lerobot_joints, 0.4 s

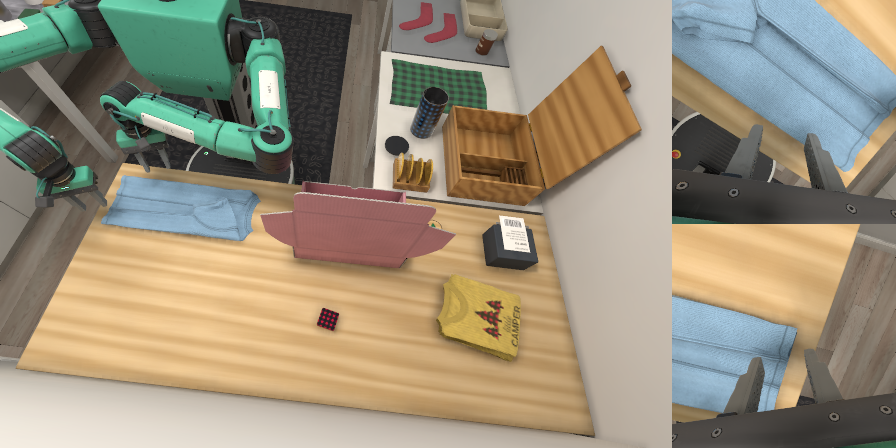R joints 100 36 -98 101 -85 84 40, 606 -137 93, 4 2 -100, 43 -90 0, 43. L joints 89 18 -82 119 83 -100 126, 463 -4 109, 17 2 -99, 44 -89 6, 44. Torso joints 513. Base. Camera 984 529 888, -46 1 -89, -11 99 7
{"right_j1.pos": 100.2, "right_j2.pos": 35.6, "right_j3.pos": -98.2, "right_j4.pos": 101.2, "right_j5.pos": -84.9, "right_j6.pos": 83.7, "right_j7.pos": 39.5, "right_grip.pos": 39, "left_j1.pos": 89.4, "left_j2.pos": 18.3, "left_j3.pos": -81.9, "left_j4.pos": 118.6, "left_j5.pos": 83.0, "left_j6.pos": -100.1, "left_j7.pos": 125.6, "left_grip.pos": 40, "t1.pos": 513.4, "forward.pos": 0.0, "left.pos": 0.0, "turn_left.pos": 0.0}

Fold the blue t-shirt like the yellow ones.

{"right_j1.pos": 99.6, "right_j2.pos": 35.6, "right_j3.pos": -97.7, "right_j4.pos": 98.7, "right_j5.pos": -82.2, "right_j6.pos": 83.7, "right_j7.pos": 51.1, "right_grip.pos": 39, "left_j1.pos": 89.8, "left_j2.pos": 9.4, "left_j3.pos": -83.0, "left_j4.pos": 109.1, "left_j5.pos": 85.5, "left_j6.pos": -100.5, "left_j7.pos": 111.6, "left_grip.pos": 40, "t1.pos": 511.8, "forward.pos": 0.0, "left.pos": 0.0, "turn_left.pos": 0.0}
